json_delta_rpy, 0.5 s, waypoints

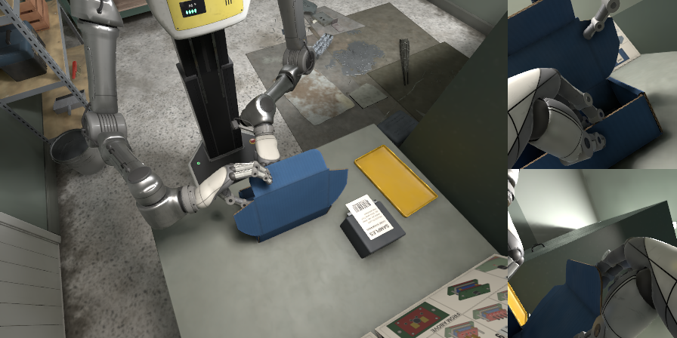R 625 -92 207, 44 76 -48, -28 62 73, 68, tips 12 9 134, 24 94 135, 7 93 135, -11 94 131. L 546 -38 60, 42 -25 -87, -87 14 -46, 0, tips 17 -43 133, 30 -58 136, 6 -56 134, -11 -53 131. Base. Camera 876 -201 766, -47 19 -86, 43 90 -3

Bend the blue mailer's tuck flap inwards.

{"right": {"position": {"x": -2.0, "y": 9.8, "z": -12.0}, "rotation": {"roll": -19.3, "pitch": -6.5, "yaw": -0.6}, "thumb": {"thumb_x": -0.4, "thumb_y": -0.4, "thumb_z": -0.1}, "index": {"index_x": 0.9, "index_y": -0.7, "index_z": 0.1}, "middle": {"middle_x": 0.0, "middle_y": 0.1, "middle_z": 0.0}, "ring": {"ring_x": 0.1, "ring_y": -0.2, "ring_z": -0.1}}, "left": {"position": {"x": -0.9, "y": -0.5, "z": 0.3}, "rotation": {"roll": 0.1, "pitch": -0.3, "yaw": -0.3}, "thumb": {"thumb_x": 1.2, "thumb_y": -28.9, "thumb_z": -14.2}, "index": {"index_x": -8.6, "index_y": 18.7, "index_z": -9.9}, "middle": {"middle_x": -0.4, "middle_y": 7.1, "middle_z": -3.9}, "ring": {"ring_x": -0.3, "ring_y": 5.5, "ring_z": -2.7}}, "base": {"forward": 0.0, "left": -0.1, "turn_left": 0.0}}
